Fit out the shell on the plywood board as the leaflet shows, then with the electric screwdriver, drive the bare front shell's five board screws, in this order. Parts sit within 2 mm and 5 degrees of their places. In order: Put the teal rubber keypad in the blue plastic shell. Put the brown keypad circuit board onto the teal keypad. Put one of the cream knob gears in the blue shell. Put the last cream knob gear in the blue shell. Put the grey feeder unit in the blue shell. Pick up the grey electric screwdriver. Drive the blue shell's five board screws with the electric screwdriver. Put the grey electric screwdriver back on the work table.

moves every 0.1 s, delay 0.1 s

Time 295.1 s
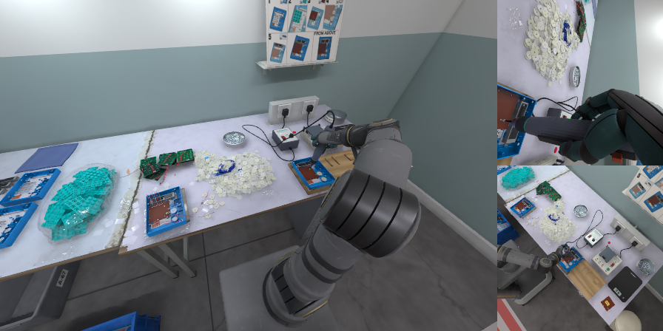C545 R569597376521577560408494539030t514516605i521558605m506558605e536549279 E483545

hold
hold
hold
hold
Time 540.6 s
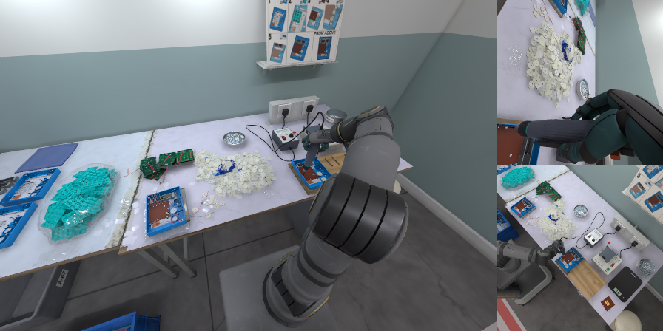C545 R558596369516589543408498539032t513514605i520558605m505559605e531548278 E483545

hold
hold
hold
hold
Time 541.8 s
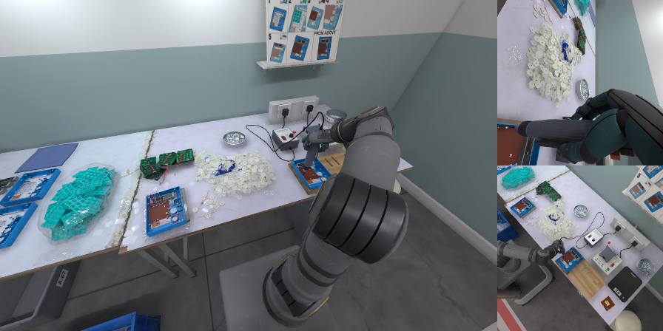C545 R558597369516589543408498539032t513514605i520558605m505559605e531548278 E483545

hold
hold
R501500501
R501501501
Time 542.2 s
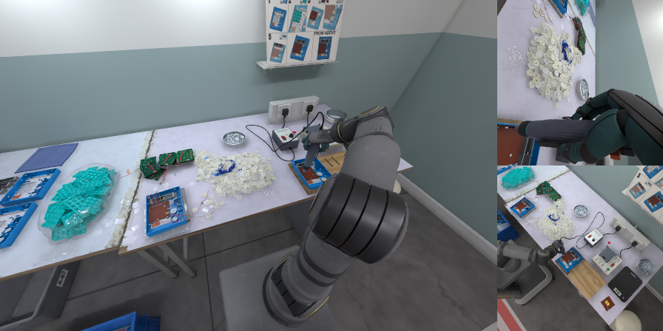C545 R558597369516589543408498539032t513514605i520558605m505559605e531548278 E483545

hold
hold
hold
hold
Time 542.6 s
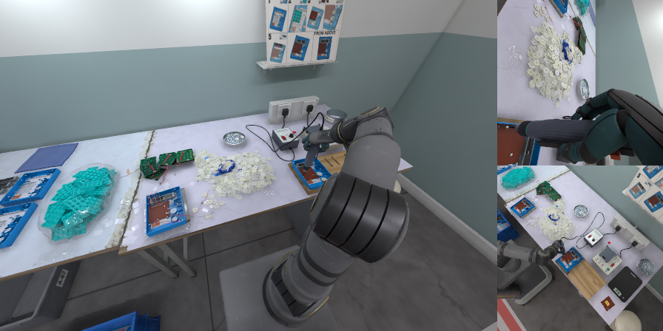C545 R559597369516589543408498539032t513514605i520558605m505559605e532548278 E483545

hold
hold
hold
hold
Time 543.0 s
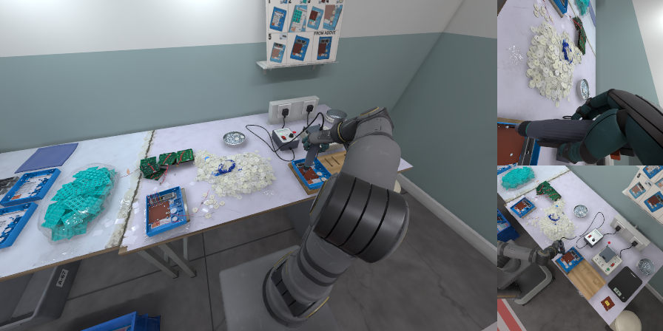C545 R559597369516589543408498539032t513514605i520558605m505559605e532548278 E483545

R500499500
hold
hold
hold
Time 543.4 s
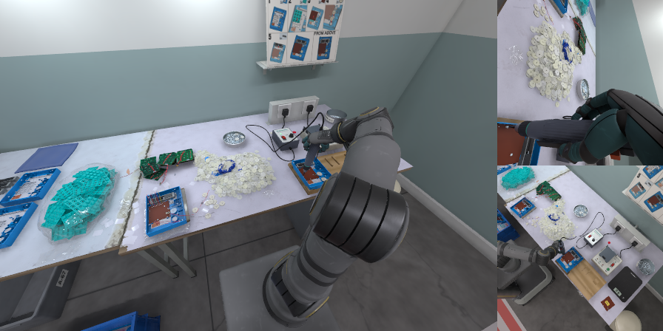C545 R559597369516589543408498539032t513514605i520558605m505559605e531548278 E483545

hold
hold
hold
hold
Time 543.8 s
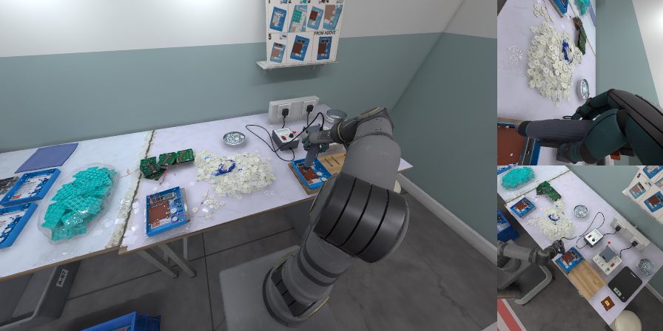C545 R559597369516589543408498539032t513514605i520558605m505559605e531548278 E483545

hold
hold
R501499500
hold
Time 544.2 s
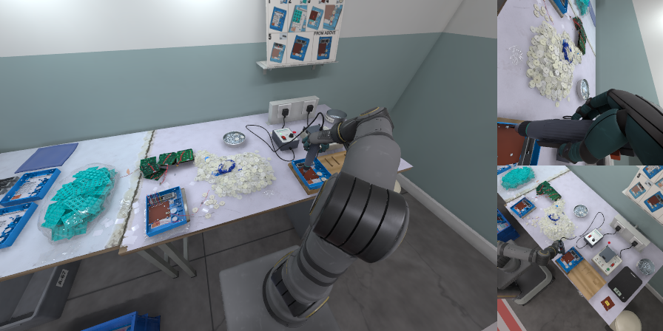C545 R559597369516589543408498539032t513514605i520558605m505559605e531548278 E483545

hold
hold
hold
hold
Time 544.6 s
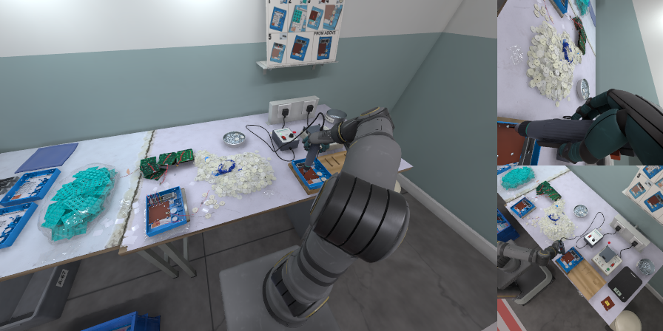C545 R559597369516589543408498539032t513514605i520558605m505559605e532548278 E483545

hold
hold
R499499500
hold
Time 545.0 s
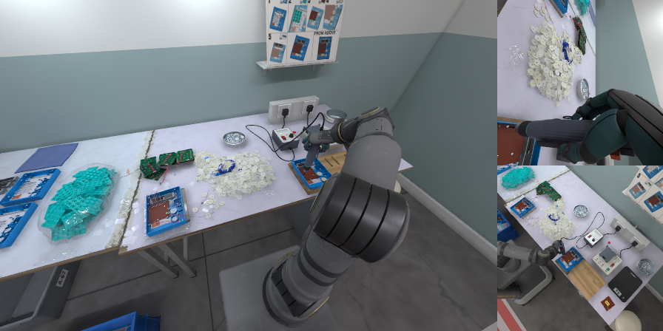C545 R559597369516589543408498539032t513514605i520558605m505559605e532548278 E483545

hold
hold
hold
hold
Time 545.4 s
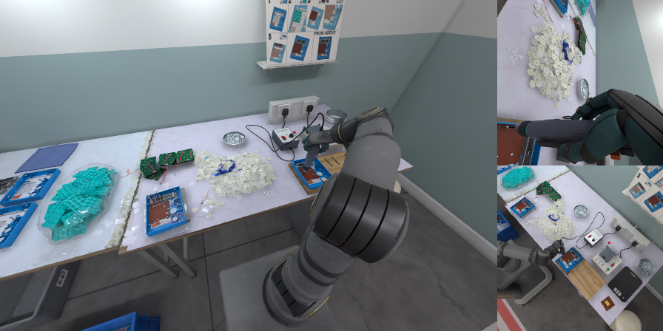C545 R559597369516589543408498539032t513514605i520558605m505559605e531548278 E483545

hold
hold
hold
hold
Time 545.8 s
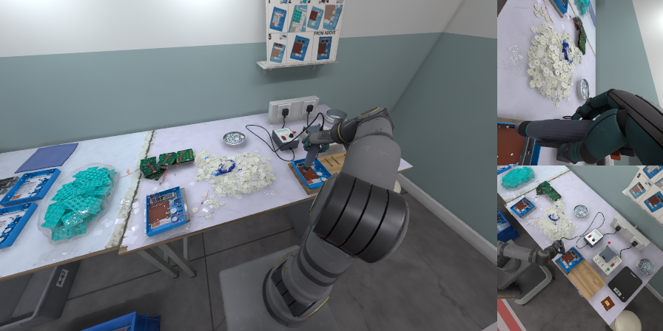C545 R559597369516589543408498539032t513514605i520558605m505559605e531548278 E483545

hold
hold
hold
hold
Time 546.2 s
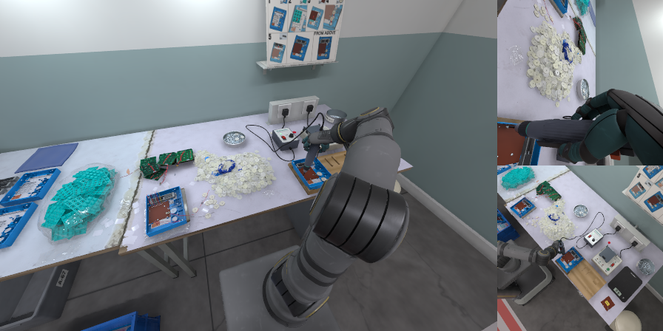C545 R559597369516589543408498539032t513514605i520558605m505559605e531548278 E483545

hold
hold
R500500500
hold
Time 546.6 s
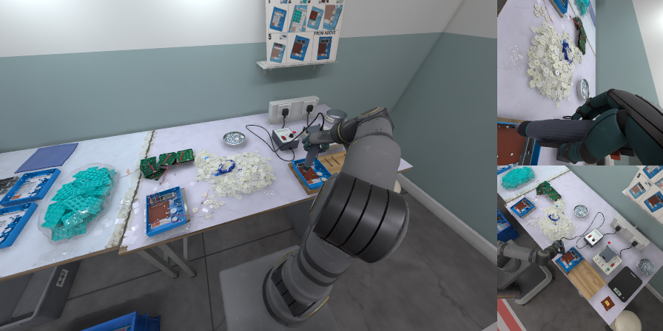C545 R559597369516589543408498539032t513514605i520558605m505559605e531548278 E483545

hold
hold
hold
hold
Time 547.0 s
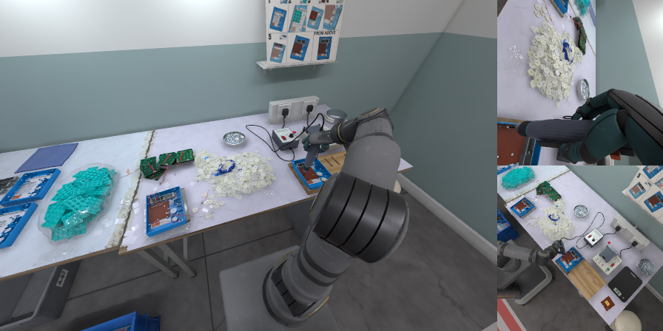C545 R559597369516589543408498539032t513514605i520558605m505559605e531548278 E483545

hold
hold
hold
hold
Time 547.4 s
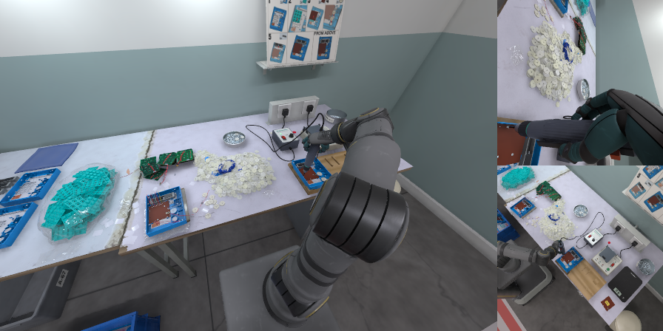C545 R559597369516589543408498539032t513514605i520558605m505559605e531548278 E483545

R500500501
hold
hold
hold
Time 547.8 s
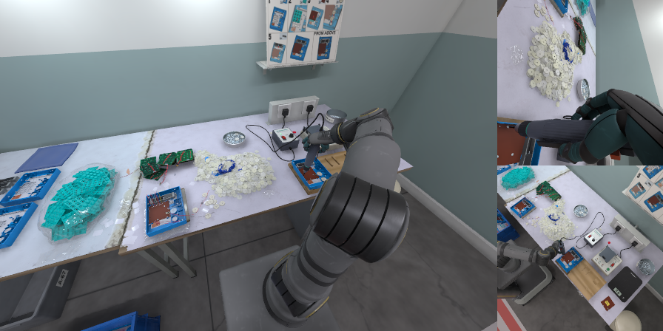C545 R559598369516589543408498539032t512514605i520558605m505559605e532548278 E483545

hold
hold
hold
hold
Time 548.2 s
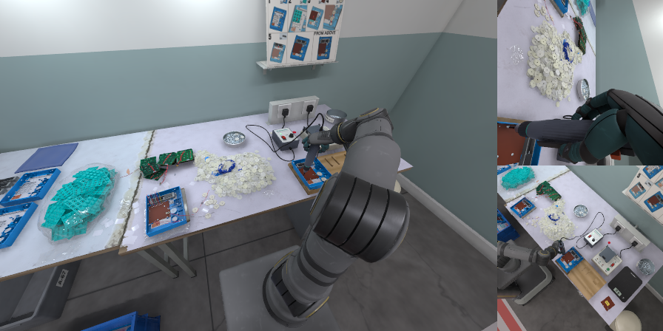C545 R559598369516589543408498539032t512514605i520558605m505559605e532548278 E483545

hold
R500500500
hold
hold
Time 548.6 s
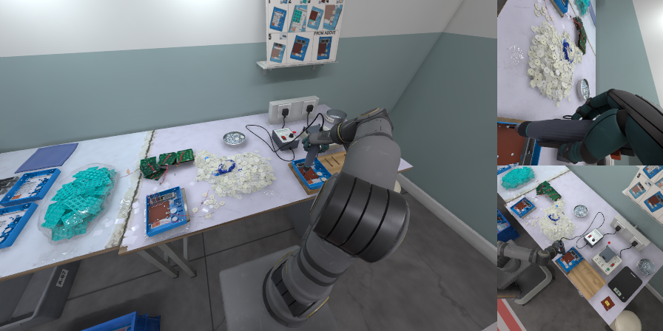C545 R559598369516589543408498539032t512514605i520558605m505559605e532548278 E483545

hold
R499500500
hold
hold
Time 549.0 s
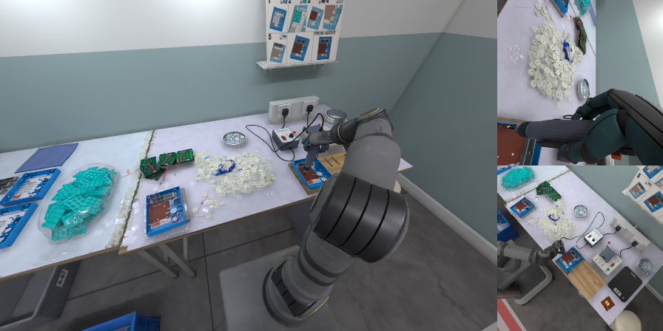C545 R559598369516589543408498539032t512514605i520558605m505559605e532548278 E483545

hold
hold
hold
R499501501
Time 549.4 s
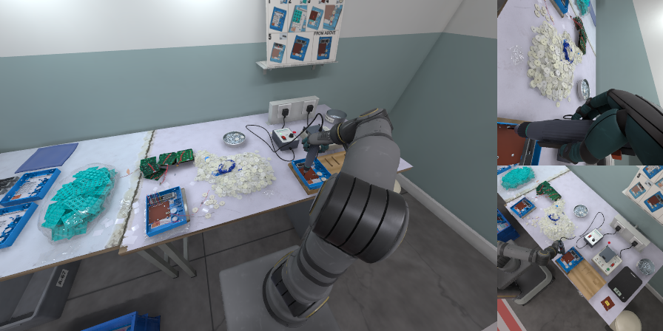C545 R558598369516589543408498539032t512514605i520558605m505559605e531548278 E483545

hold
hold
hold
Rt503514498
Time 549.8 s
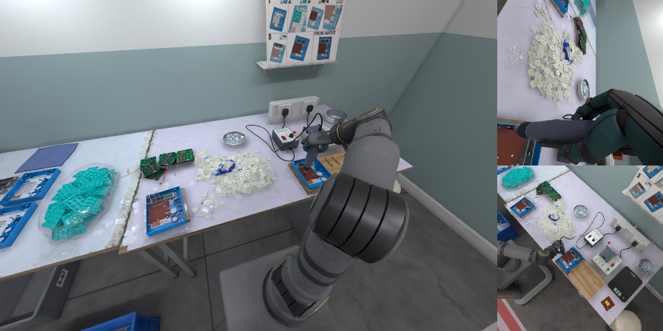C545 R558598369516589543408498539031t511514605i520558605m505559605e531548278 E483545

hold
hold
R500498500
hold
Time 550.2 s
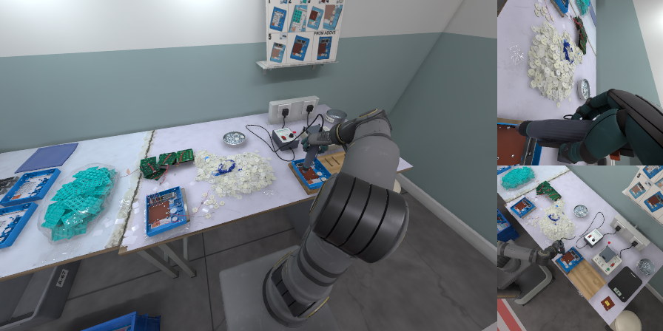C545 R558598369516589542408498539032t513514605i520558605m505559605e531548278 E483545

hold
hold
hold
hold
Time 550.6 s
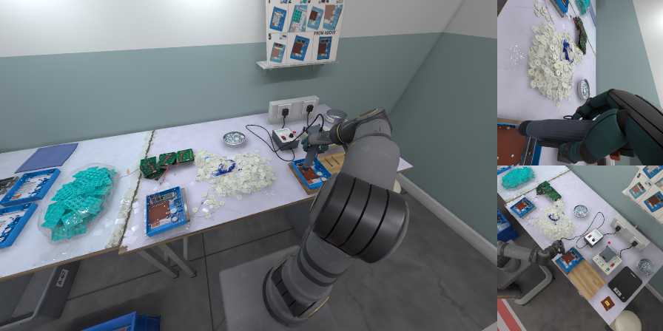C545 R558598369516589543408498539032t513514605i520558605m505559605e531548278 E483545

hold
hold
hold
hold
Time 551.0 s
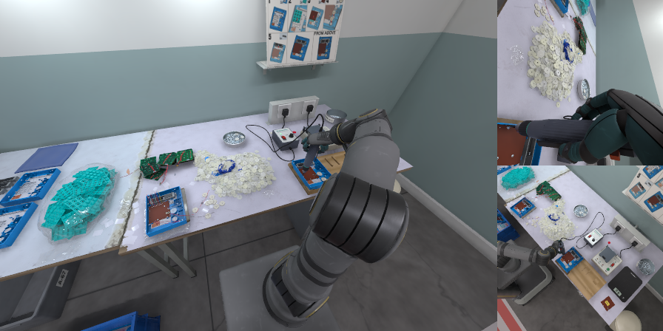C545 R558598369516589543408498539032t513514605i520558605m505559605e531548278 E483545

hold
hold
hold
hold
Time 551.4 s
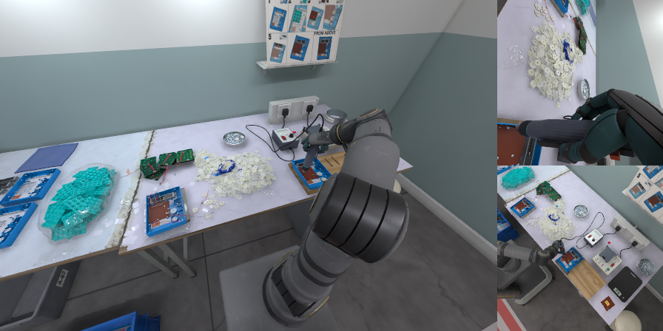C545 R558598369516589543408498539032t513514605i520558605m505559605e531548278 E483545

hold
hold
R500498500t500515497i499492498
R500496500t500516497
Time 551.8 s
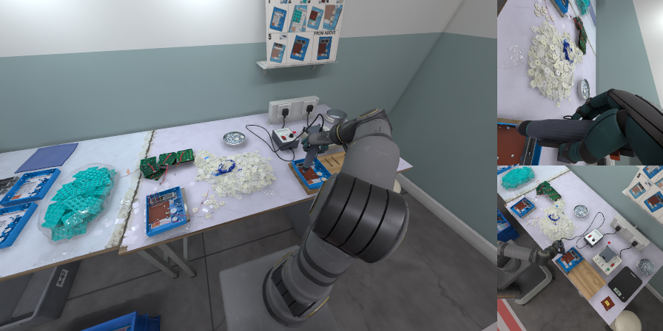C545 R558598369516589543408498539032t513514605i520558605m505559605e531548278 E483545

R500495500i499491498m501493498
R500495500
hold
hold
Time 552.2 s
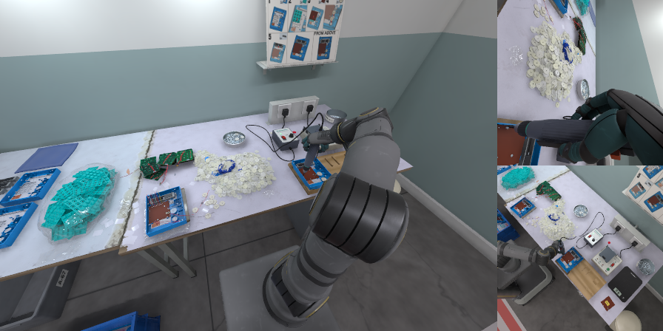C545 R558597369516589542408498539032t513514605i521558605m506559605e531548278 E483545

hold
hold
hold
hold
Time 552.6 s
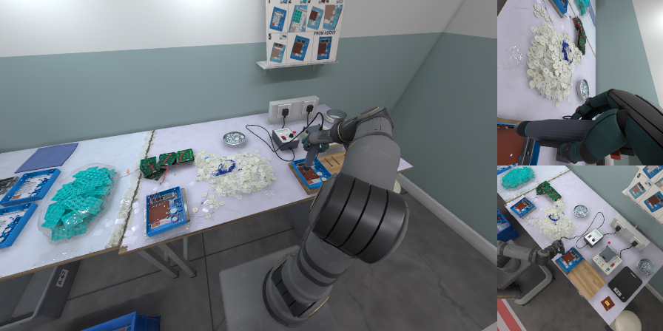C545 R558597369516589543408498539032t513514605i521558605m506559606e531548278 E483545

hold
hold
hold
hold
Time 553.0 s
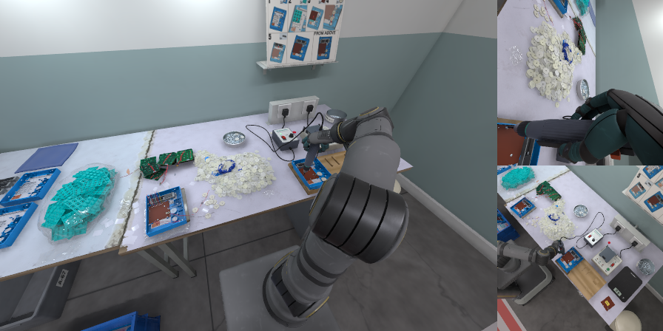C545 R558597369516589543408498539032t513514605i521558605m506559606e531548278 E483545

hold
hold
hold
hold
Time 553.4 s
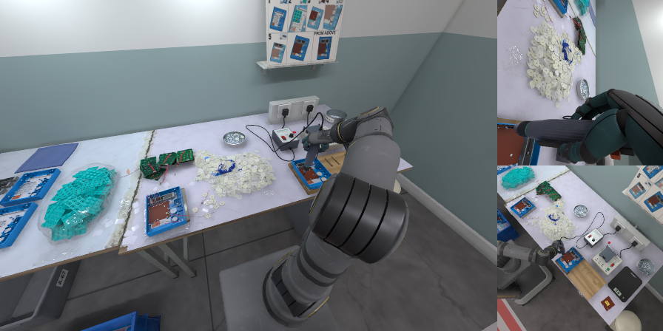C545 R558597369516589543408498539032t513514605i521558605m506559606e531548278 E483545

hold
Rt502516497m499493498
hold
R500498501
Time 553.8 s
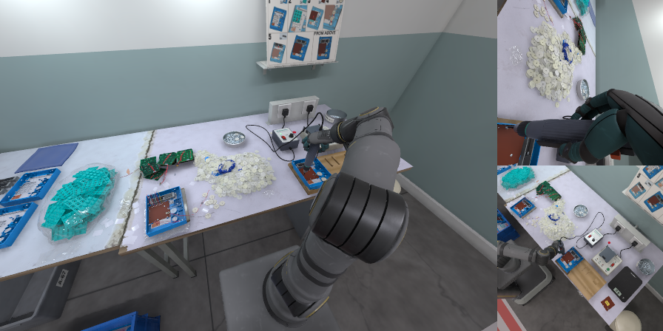C545 R558597369516589543408498539032t513514605i521558605m506559606e531548278 E483545

R500499502
hold
hold
R500499501
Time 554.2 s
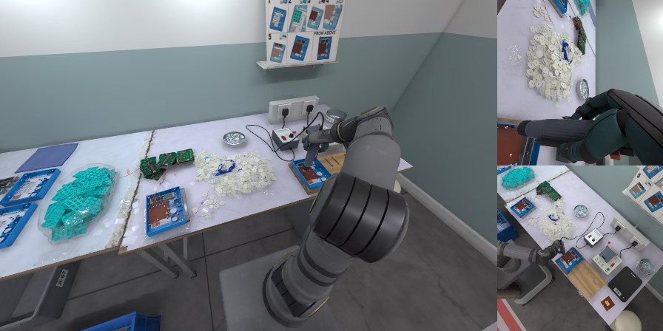C545 R558597370516589542408498539031t514514605i521558605m505558606e532548278 E483545

hold
hold
R500499500
hold
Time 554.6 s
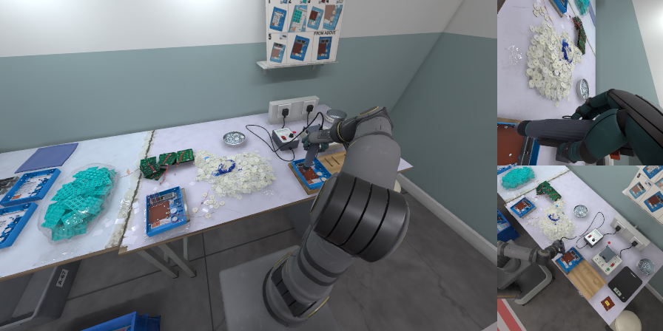C545 R558597370516589543408498539031t514514605i521558605m505558606e532548278 E483545

hold
hold
hold
R501499500
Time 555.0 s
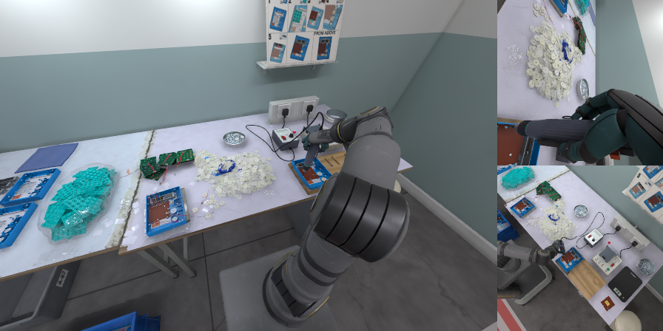C545 R558597370516589543408498539031t514514605i521558605m505558606e532548278 E483545

R501500500
Rt500516497
hold
hold
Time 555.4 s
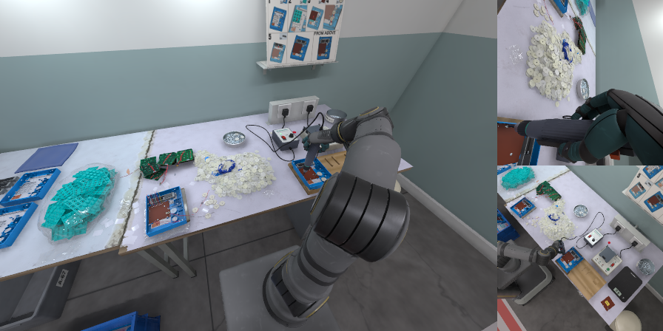C545 R559597370516589543408498539031t514514605i521558605m505558606e532548278 E483545

hold
hold
hold
hold
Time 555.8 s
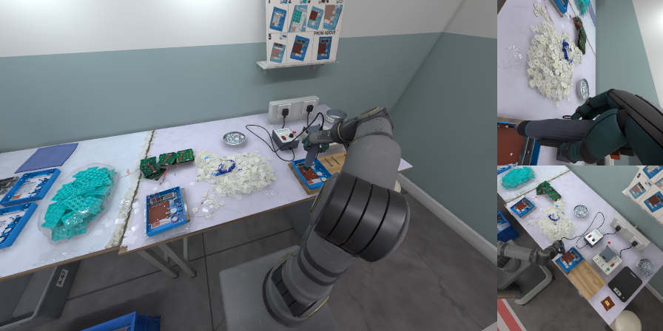C545 R559597370516589543408498539031t513514605i521558605m505558606e532548278 E483545

hold
R500499500
R500500500
R500501500
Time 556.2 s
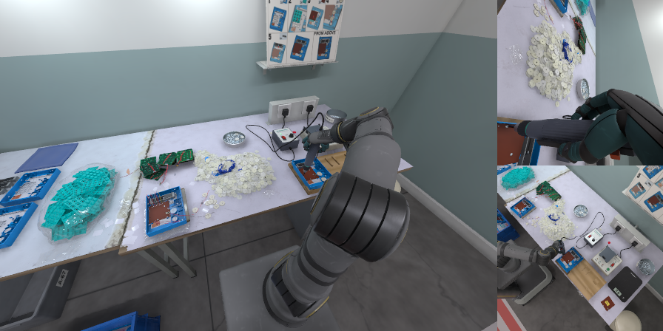C545 R559597370516589543408498539031t513514605i521558605m505558606e532548278 E483545

R500502500
hold
R500502500
R500502500
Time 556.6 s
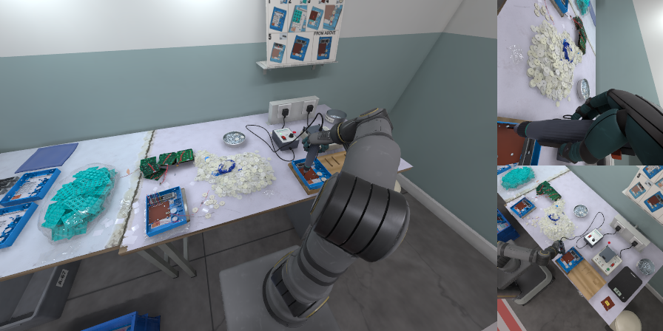C545 R559598370516589543408498539031t512514605i521558605m505558606e532548278 E483545

R500502501
R500501500
R500501500
hold
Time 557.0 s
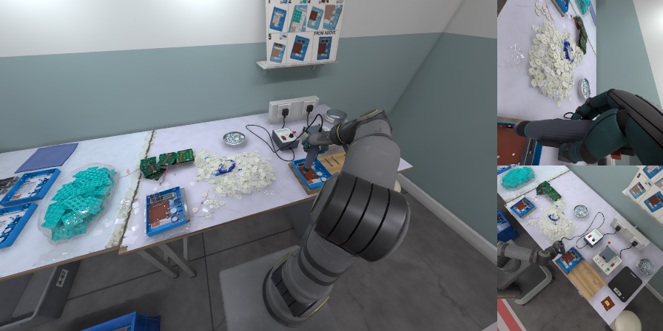C545 R559599370516589542408498539031t512514605i521558605m505559606e532548278 E483545

hold
hold
hold
hold
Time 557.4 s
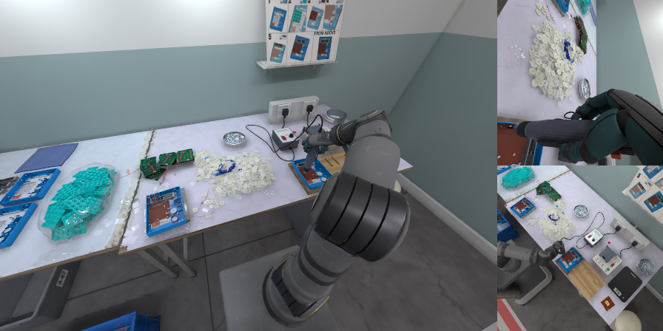C545 R559599370516589543408498539031t512514605i521558605m505559606e532548278 E483545

hold
hold
hold
hold
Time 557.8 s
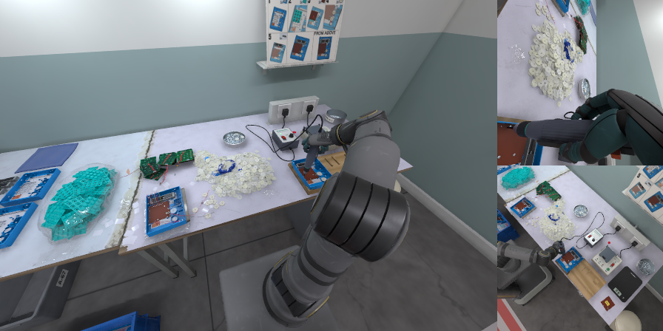C545 R559599370516589542408498539031t512514605i521558605m505559606e532548278 E483545

hold
hold
hold
hold
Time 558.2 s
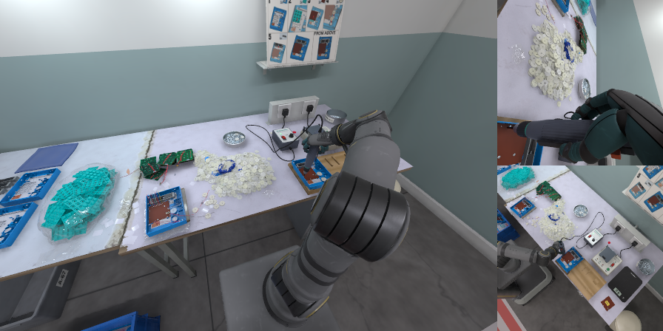C545 R559599370516589542408498539031t512514605i521558605m505559606e532548278 E483545

hold
hold
hold
hold
